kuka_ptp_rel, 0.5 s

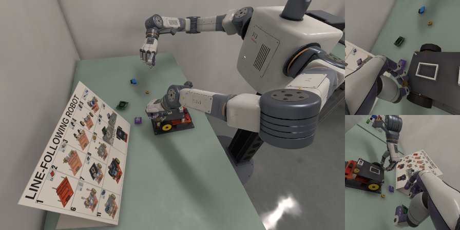R joints 49 59 -42 103 108 -59 -41, 538 -200 187, 12 31 -94, 35 87 34, 27, tips 17 18 106, 16 76 107, 6 44 74, -10 40 66, -22 39 59. L joints 101 32 -120 102 71 -31 37, 555 47 84, 0 1 -100, -68 73 1, 10, tips 17 -33 124, 24 -58 125, 6 -57 125, -10 -42 56, -21 -41 51. Torso joints 721. Base. Camera 646 549 657, -20 -65 -73, -97 25 4

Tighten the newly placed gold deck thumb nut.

R: PTP_REL {A1 -0.12, A2 0.06, A3 0.03, A4 -0.12, A5 0.17, A6 0.03, A7 -0.26}
L: PTP_REL {A1 -14.64, A2 1.97, A3 20.23, A4 -12.19, A5 32.63, A6 -14.99, A7 -65.31}
L: GRIP(0.0)
L: SET_little({little_x -0.4, little_y -0.9, little_z -0.9})
